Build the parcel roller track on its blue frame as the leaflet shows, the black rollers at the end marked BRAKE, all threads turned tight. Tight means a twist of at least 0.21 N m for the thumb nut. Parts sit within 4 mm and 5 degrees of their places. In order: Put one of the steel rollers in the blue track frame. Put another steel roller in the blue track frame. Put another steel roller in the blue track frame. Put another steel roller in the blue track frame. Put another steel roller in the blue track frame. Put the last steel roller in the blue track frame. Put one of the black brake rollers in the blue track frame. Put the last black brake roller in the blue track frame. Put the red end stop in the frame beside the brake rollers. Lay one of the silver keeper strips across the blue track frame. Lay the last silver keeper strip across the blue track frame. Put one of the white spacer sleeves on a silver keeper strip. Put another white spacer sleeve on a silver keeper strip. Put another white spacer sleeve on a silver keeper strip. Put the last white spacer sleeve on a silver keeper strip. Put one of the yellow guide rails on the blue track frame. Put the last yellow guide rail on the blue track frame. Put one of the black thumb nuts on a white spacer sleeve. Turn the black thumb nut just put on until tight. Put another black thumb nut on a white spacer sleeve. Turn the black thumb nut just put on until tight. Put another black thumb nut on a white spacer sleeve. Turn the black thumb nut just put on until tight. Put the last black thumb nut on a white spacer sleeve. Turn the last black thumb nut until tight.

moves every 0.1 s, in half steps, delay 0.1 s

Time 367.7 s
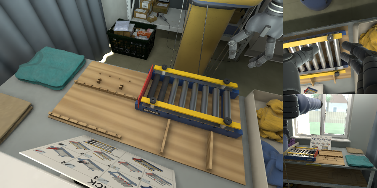C554 R603595367500600500584500446055t500461677i515538678m485538678e504471377

hold
hold
hold
hold
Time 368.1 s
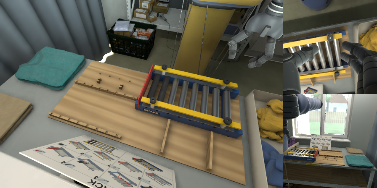C554 R603595367500600500584500446055t500461677i515538678m485538678e504471377

done
